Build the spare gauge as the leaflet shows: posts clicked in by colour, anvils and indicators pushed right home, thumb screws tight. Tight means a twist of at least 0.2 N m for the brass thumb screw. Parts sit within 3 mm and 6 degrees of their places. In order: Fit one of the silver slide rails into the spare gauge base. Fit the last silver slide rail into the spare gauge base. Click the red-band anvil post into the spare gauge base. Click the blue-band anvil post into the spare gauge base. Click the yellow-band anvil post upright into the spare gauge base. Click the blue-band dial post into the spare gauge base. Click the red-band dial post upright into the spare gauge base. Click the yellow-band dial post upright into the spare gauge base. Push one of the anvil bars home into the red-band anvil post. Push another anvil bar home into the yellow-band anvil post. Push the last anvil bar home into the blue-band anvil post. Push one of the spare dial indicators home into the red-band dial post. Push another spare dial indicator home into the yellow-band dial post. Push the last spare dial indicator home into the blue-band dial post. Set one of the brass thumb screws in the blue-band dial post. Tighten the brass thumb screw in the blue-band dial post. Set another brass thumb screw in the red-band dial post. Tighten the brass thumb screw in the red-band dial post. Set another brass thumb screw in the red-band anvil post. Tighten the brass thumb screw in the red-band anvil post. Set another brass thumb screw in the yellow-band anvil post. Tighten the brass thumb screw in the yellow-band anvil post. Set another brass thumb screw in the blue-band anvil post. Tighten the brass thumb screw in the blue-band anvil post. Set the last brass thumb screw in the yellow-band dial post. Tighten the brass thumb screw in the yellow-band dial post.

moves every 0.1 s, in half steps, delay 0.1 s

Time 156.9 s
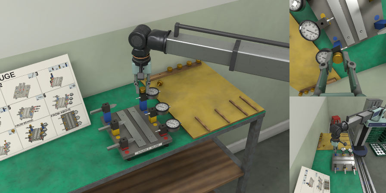C537 R492696522500600500401500510024e515640513

R500500500500662500500
R500500500500662500500
R500500500500662500500
R502500501500662500500
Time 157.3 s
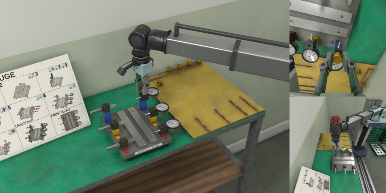C537 R492696522500600500445500584024e515640513

R502500501500644500500
R502500501500598500500
R500500500500552500500
hold
